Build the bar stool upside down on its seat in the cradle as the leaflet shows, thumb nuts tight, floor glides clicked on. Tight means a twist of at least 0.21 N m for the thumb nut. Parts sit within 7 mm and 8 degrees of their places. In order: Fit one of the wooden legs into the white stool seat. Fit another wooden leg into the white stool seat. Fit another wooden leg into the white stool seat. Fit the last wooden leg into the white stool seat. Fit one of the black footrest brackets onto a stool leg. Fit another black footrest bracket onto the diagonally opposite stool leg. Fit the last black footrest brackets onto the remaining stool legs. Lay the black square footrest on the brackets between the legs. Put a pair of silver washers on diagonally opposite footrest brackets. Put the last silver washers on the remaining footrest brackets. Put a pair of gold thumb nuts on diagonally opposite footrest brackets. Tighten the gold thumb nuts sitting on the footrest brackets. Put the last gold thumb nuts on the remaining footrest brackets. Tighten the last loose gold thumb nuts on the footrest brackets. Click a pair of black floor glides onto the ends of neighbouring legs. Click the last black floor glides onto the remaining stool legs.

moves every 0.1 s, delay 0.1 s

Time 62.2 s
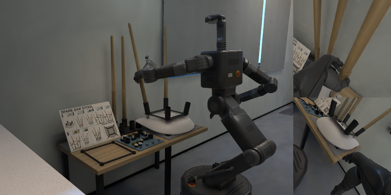C512 R655660773484599505406483529096t515488623i521606624m504606625r487607622l472604602e736578722 L489572780513559579598483496035t521477624i523426626m503428625r487436621l472431609e506550664

Lt495511500i499492499r501484500l501489500
Li499497499m501497499r501490500l501494500
Li499500500m501500500l500497500
hold
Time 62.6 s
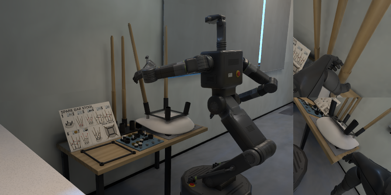C512 R655660773484599505406483529096t515488623i521606624m504606625r487607622l472604602e736578722 L489572780513559579598483496058t516489624i522416625m504416625r487417621l473416609e506550664

L499497493t499500500
L498492479
L495489467500499500500
L491490461500498501500e499492463
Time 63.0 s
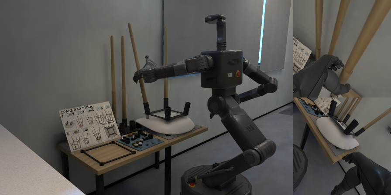C512 R655660774484599505406483529096t515488623i521606624m504606625r487607622l472604602e736578722 L489571777513559579598483496059t515490624i521417625m504416625r488416621l472414609e506550660

L484501466501494503500e501497468
L474518478503490505500e503507481
L466534488504487506500e504517494
L461539491504485506500e505521500
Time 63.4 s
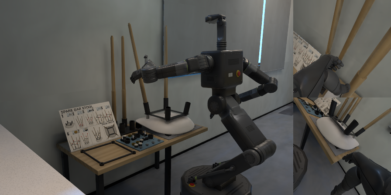C512 R655660773484599505406483529096t515488623i521606624m504606625r487607622l472604602e736577722 L483571764504558581599487504059t515490624i521417625m504416625r488416621l472414609e506549648

L461539490504485507500e506522503
L462538487504485508500e507523504
L466535493503487507500e506522510
L473527506502490505500e505519521
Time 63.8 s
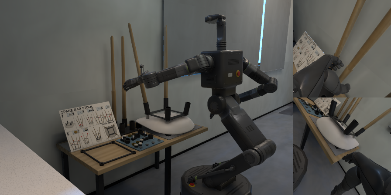C512 R655660773484599505406483529096t515488623i521606624m504606625r487607622l472604602e736577722 L466587759482553583597496524058t515490624i521417625m504416625r488416621l472414609e508558648

L482517513501494503500
L492508509
hold
hold
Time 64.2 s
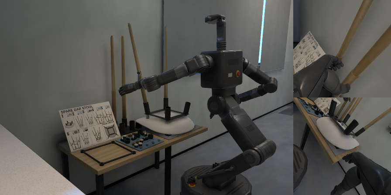C512 R655660773484599505406483529096t515488623i521606624m504606625r487607622l472604602e736578722 L458595762472550582595500532058t515490624i521417625m504416625r488416621l472414609e510563655

L497501508t500496500i500503500m500503500r500503500l500502500
L494504516t500495500i500502500m500501500r500504500l500504500
L493505521t501483498i500508499m500504499
L493506521t500498500i500501500m500501500
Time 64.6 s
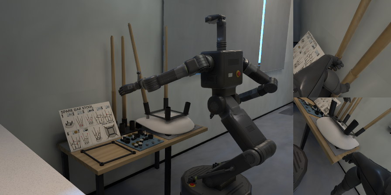C512 R655660773484599505406483529096t515488623i521606624m504606625r487607622l472604602e736578722 L457596765472550582595500532054t515487624i521419625m504418625r488419621l472416610e510564658

L493506520t500489499i500507500m500505500
L494505518t499507501i500498500m500501500
L496502511i500498500
L498500505
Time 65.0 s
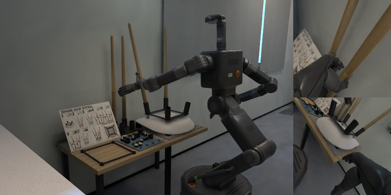C512 R655660773484599505406483529096t515488623i521606624m504606625r487607622l472604602e736578722 L454598773472550582595500532040t515478624i521424625m504422625r488420621l472418610e512566667

hold
Lt500497500i500503500m500502500r500503500l500502500
L500500500t500495500i500505500m500504500r500505500l500504500
Lt500495500i500505500m500505500r500505500
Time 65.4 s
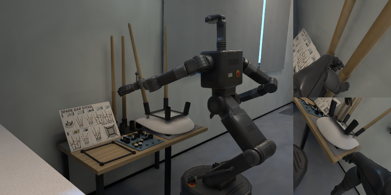C512 R655660773484599505406483529096t515488623i521606624m504606625r487607622l472604602e736578722 L453598774472550582595500533049t515485624i521421625m504421625r488421621l472419610e512566669

Lt500496500i500505500m500504500r500505500l500504500
Lt500496500i500505500m500504500r500505500l500504500
Li500505500m500504500r500505500l500504500
Lt500496500i500505500m500504500r500505500l500504500
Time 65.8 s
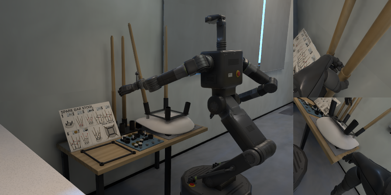C512 R655660773484599505406483529096t515488623i521606624m504606625r487607622l472604602e736578722 L454598774472550582595500533036t515479624i521428625m504427625r488428621l472424609e512566669

Lt500501500i499500500m500504500r500505500l501504500
Li500499500m500504500r500505500l501505500
Lm500504500r500505500l500505500
Lt502482496i500509498m500502499r500502500l500504500
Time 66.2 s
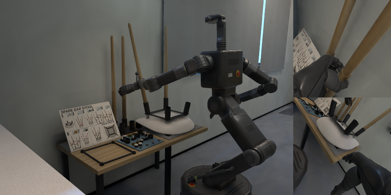C512 R655660773484599505406483529096t515488623i521606624m504606625r487607622l472604602e736578722 L454598774472550582595500533034t515479624i521430625m504431625r488434621l473429610e512566669

Lt503465489i499518495m500506498
Lt505456481i499523492m500511496
Lt505459482i499524492m500512495
Lt505459482i499526491m500514495r500501500l500502500
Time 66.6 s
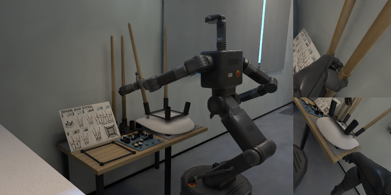C512 R655660773484599505406483529096t515488623i521606624m504606625r487607622l472604602e736578722 L454598774472550582595500533029t515474624i521430625m504431625r488436621l473433610e512566669

hold
Li500527491m501515495
Lr500506498
hold
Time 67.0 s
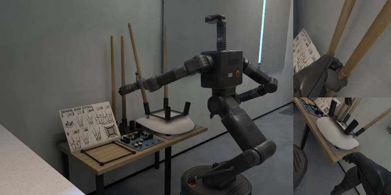C512 R655660773484599505406483529096t515488623i521606624m504606625r487607622l472604602e736578722 L454598774472550582595500533029t514474624i520430625m504431625r488436622l473435610e512566669

hold
L499501500
hold
hold
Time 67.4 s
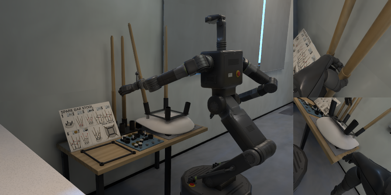C512 R655660773484599505406483529096t515488623i521606624m504606625r487607622l472604602e736578722 L454598774472550582595500533029t515475624i521431626m504431625r487437621l473435610e512566669

hold
L499486501e496491499
L499471501e493484497
L499455501e492480496
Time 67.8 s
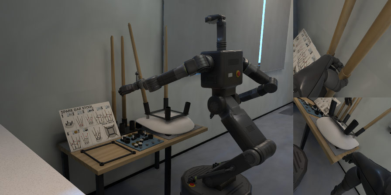C512 R655660773484599505406483529096t515488623i521606624m504606625r487607622l472604602e736578722 L454598774472551582595500533029t515475624i521431626m504431625r487438621l473435610e512565669

L501453499e492480496
L501451498e492480494
L502456494500502500500e492481490
L508463482500507500500e492483472
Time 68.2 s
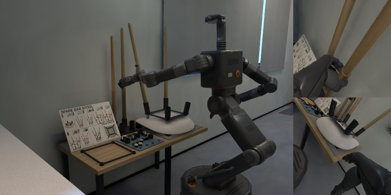C512 R655660773484599505406483529096t515488623i521606624m504606625r487607622l472604602e736577722 L453580774472550582594500533029t515475624i521431626m504431625r487438621l473435610e509557667

L513469469500511499500e493483454
L517475458499514499500e496483442
L520479455499516499500e501481439
L524482456499518499500e505479440
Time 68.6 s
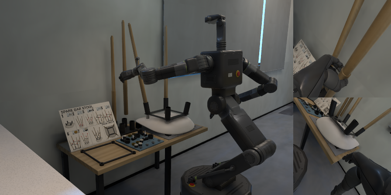C512 R655660773484599505406483529096t515488623i521606624m504606625r487607622l472604602e736578722 L458567763483551584598499521028t515475624i521431626m504431626r487438621l473435610e506550651

L529483461499518499500
L536483471498518500500
L542482482498518501500
L547482493498517501500
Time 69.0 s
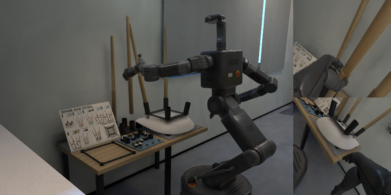C512 R655660773484599505406483529096t515488623i521606624m504606625r487607622l472604602e736578722 L471561747503553585600499497028t515475624i521431626m504431626r487438621l473435610e509542629

L549483501498515500500
L549484509498513501500
L548485514498512501500
L547486518498512502500t505459481m500514494r501503499e494496514
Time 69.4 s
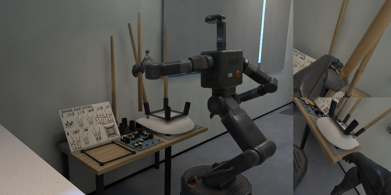C512 R655660773484599505406483529096t515488623i521606624m504606625r487607622l472604602e736577722 L491554746520556581597500476028t515475624i521431626m504431626r487438621l473435610e511539624

L547487520499511502500e493496519
L547488521499510502500
L547487521499510501500
L548488520499511501500
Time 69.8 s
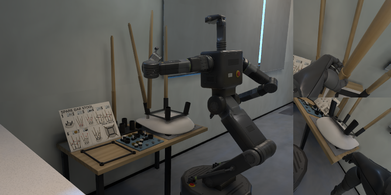C512 R655660773484599505406483529096t515488623i521606624m504606625r487607622l472604602e736578722 L510549753530558576592502462028t515475624i521431626m504432625r487438621l473435610e508538630

L547489519499511502500
L548489518499511502500e494496532
L549490517499511502500e495494533
L549491516498511502500e496494535
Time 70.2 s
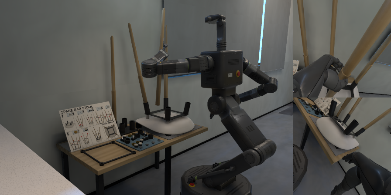C512 R655660773484599505406483529096t515488623i521606624m504606625r487607622l472604602e736578722 L530545760540560569586503448028t515475624i521431626m503432625r487438621l473435610e505538643

L548491516499511502500e498495537
L549491516499512502500e500494540
L548492515499512502500e501494539
L549493513499512502500e503493539
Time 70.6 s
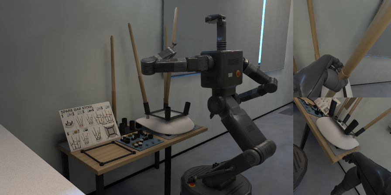C512 R655660773484599505406483529096t515488623i521606624m504606625r487607622l472604602e736577722 L551542766548563561576504435028t515475624i520431626m503432625r487438621l473435610e504536658

L549493513500513502500e506492539
L549493513500513502500
L549494512499512502500
L550496512499512502500
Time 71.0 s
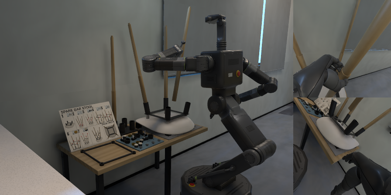C512 R655660773484599505406483529096t515488623i521606624m504606625r487607622l472604602e736577722 L572540771556565551563506423028t515475624i520431626m503432625r487438621l473435610e506533674

L550497512500513502500
L548499512500513502500e516495538
L545502511500512502500e517495535
L536508509500510501500e515500527
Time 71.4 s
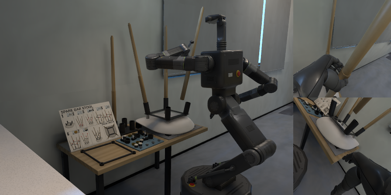C512 R655660774484599505406483529096t515488623i521606624m504606625r487607622l472604602e736577722 L593539776562568540549507413028t515475624i520431626m503432625r487438621l473435610e512531691

L524512506501507501500t504459482i500527490m501515494r500502500e511506518
L511509503501504500500
hold
Lt504459481i497526490m501515493r501504499
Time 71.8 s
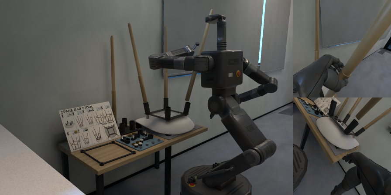C512 R655660774484599505406483529096t515488623i521606624m504606625r487607622l472604602e736578722 L605544778565569533539508408028t514475624i523431626m504432625r487437622l473435610e517532700

hold
hold
Lt507459481
hold
